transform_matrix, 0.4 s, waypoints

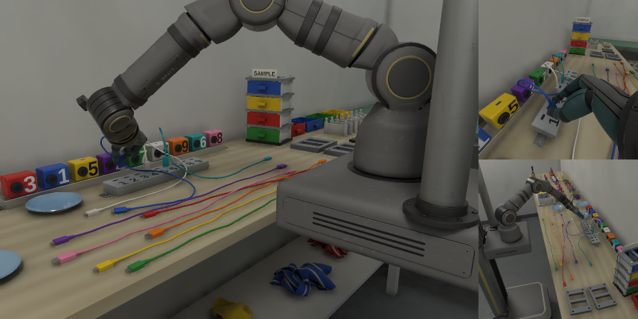R 595 179 86, 67 0 -75, 1 -100 1, 5, tips 12 27 104, 13 51 106, 5 38 53. Base. Camera -182 704 326, 62 -74 -26, -77 -64 0
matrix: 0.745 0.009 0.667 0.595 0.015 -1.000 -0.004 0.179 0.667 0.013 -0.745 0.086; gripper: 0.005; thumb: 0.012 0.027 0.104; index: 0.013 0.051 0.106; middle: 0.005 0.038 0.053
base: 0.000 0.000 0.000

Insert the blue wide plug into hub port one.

matrix: 0.732 0.000 0.681 0.612 -0.002 -1.000 0.002 0.178 0.681 -0.002 -0.732 0.069; gripper: 0.000; thumb: 0.013 0.034 0.102; index: 0.013 0.045 0.104
